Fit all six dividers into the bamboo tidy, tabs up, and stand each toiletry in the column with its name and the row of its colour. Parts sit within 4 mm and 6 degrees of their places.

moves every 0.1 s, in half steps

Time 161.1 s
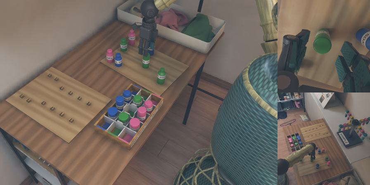C548 R517700508500600500551500586060e618576515

R501508496500502500486
R503520494
R501530496
R501532499
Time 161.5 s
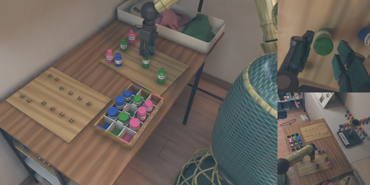C548 R518704507500600500552500586046e616577515

R501526499
R499518499
R499510499
hold
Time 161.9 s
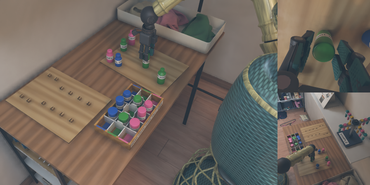C548 R518708507500600500551500586047e614578515

hold
R500498500500500500487
hold
hold
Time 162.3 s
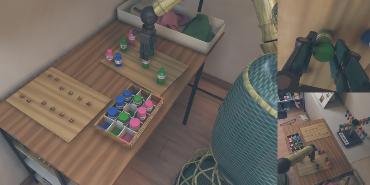C548 R518708507500600500551500586036e614578516

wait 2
R501500499500500500497
hold
R500500500
hold
R500498500
R500488500e507500504
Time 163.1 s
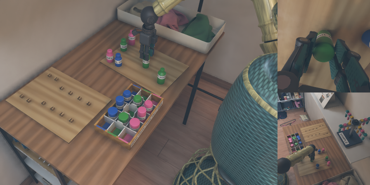C548 R518708507500600500552500586035e614578516

R500476494e511494500
R494468469e504486484
R487464441e494478469
R484466418e482474458
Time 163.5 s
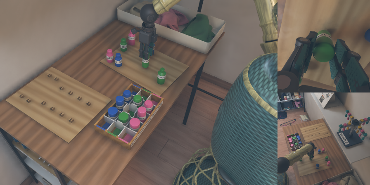C548 R516702501500600500552500586035e615575513

R480470404e475474451
R480474402e472476448
R479474400e472478448
R480472402e473480450
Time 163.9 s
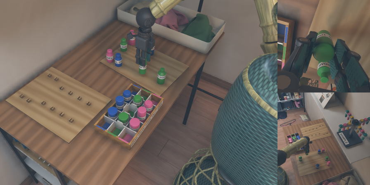C548 R512696480500600500552500586035e609569501

R480474402e473482450
R479474403e473484447
R479474403e473484447
R480474402e475486448
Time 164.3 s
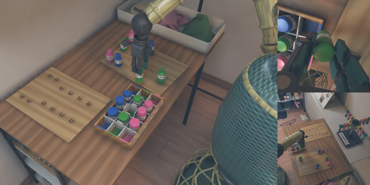C548 R507690458500600500552500586035e602565489

R480474402
R480474402
R482472403
R482474406e476496450
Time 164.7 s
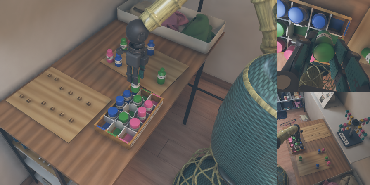C548 R503684437500600501552499586035e597562475

R482478411
R484486427
R489494445
R495506468
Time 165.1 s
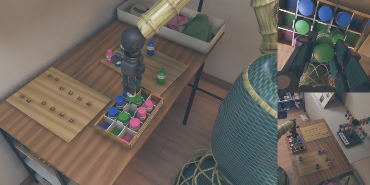C548 R499681421500600501552499586035e592561466

R497514489
R499512499
hold
hold
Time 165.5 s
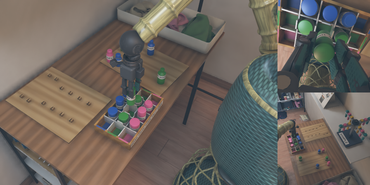C548 R499684419500600500552500586035e591562465

hold
R500512500
R500528500500498500500
R500550500e475516501
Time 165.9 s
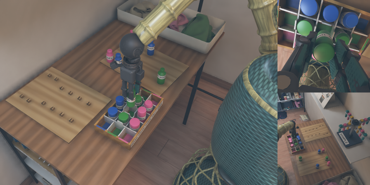C548 R499688419500600500551500586035e589563464

R500564500e466522498
R500570500e463524493
R499566499e466522490
R500554500e471518489
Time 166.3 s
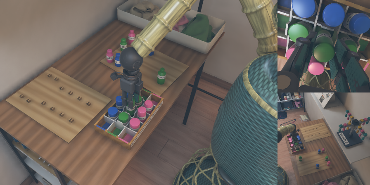C548 R499702419500600500551500586035e582568463

R501540499e479514491
R501528499e486510495
R501518501
hold
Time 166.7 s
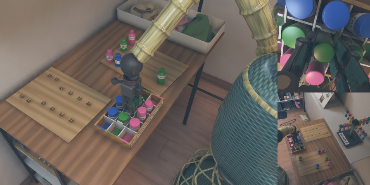C548 R499708419500600500551500586035e578570462

R500502500
hold
hold
R500502500500500500506
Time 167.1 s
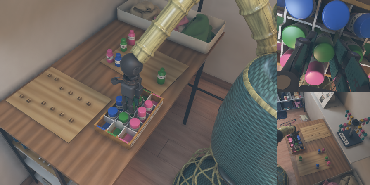C548 R499708419500600500551500586035e578570462

hold
hold
hold
R501492499
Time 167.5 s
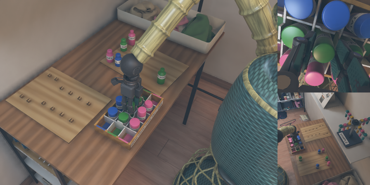C548 R499708419500600500551500586041e578570462

R500480500
R497462509
R494444527
R489450553500500500519e528492543
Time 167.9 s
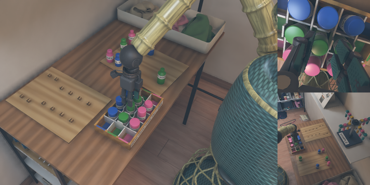C548 R498699423500600500551500586041e582568464

R481478581e514508558
R476502598e506518561
R476508604e504520559
R477506602e504522559
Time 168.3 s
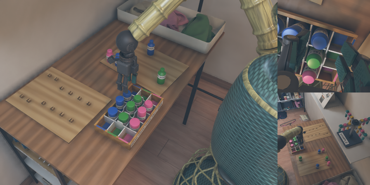C548 R493699444500600500551500586060e585570478

R477504602e504522556
R477508602e504524554
R476508601e504526551
R477506600e503528549
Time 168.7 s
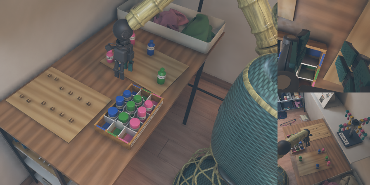C548 R488700467500600500551500586060e586576490

R477506602e504528548
R476506601e501530545
R476506601e501532545
R477506597e501532542
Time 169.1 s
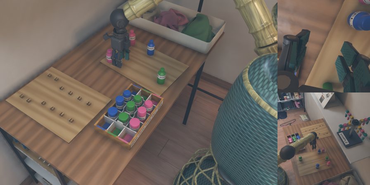C548 R483701489500600500551500586060e587583501

R477508597
R480506585
R484504570
R489502550
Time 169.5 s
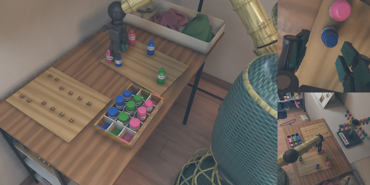C548 R480703507500600500551500586060e587590509

R494502530
R496500516
hold
hold
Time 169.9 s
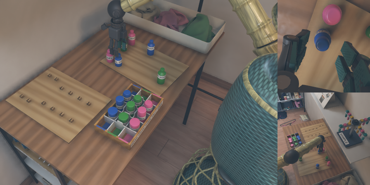C548 R479703510500600500551500586060e587591510

R500500500500502500500
hold
hold
R501508496500500500476
